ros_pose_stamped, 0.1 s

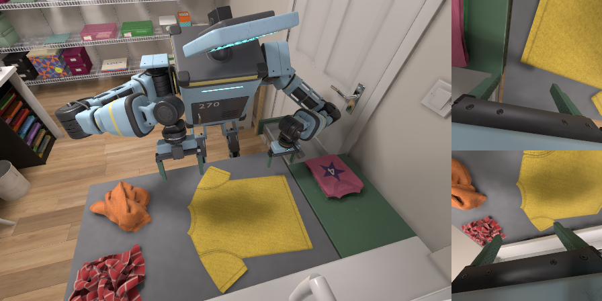R 485 -203 1016, 35 1 -94, -1 100 0, 106. L 374 217 832, 0 0 -100, 0 -100 0, 102. Base. Camera 908 -164 1553, -67 16 -73, 23 97 0
right_pose: {position: {x: 0.4845, y: -0.2027, z: 1.0158}, orientation: {x: -0.004, y: 0.984, z: 0.003, w: 0.179}}
right_gripper: {position: 0.1060}
left_pose: {position: {x: 0.3737, y: 0.2166, z: 0.8323}, orientation: {x: 1.000, y: 0.000, z: 0.000, w: 0.000}}
left_gripper: {position: 0.1023}
base: {forward: 0.0000, left: 0.0000, turn_left: 0.000}

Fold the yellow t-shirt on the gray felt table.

right_pose: {position: {x: 0.4639, y: -0.1875, z: 0.9899}, orientation: {x: 0.005, y: 0.988, z: 0.003, w: 0.157}}
right_gripper: {position: 0.0930}
left_pose: {position: {x: 0.3783, y: 0.2148, z: 0.8273}, orientation: {x: 1.000, y: -0.009, z: 0.000, w: 0.000}}
left_gripper: {position: 0.0933}
base: {forward: -0.0001, left: 0.0000, turn_left: 0.000}
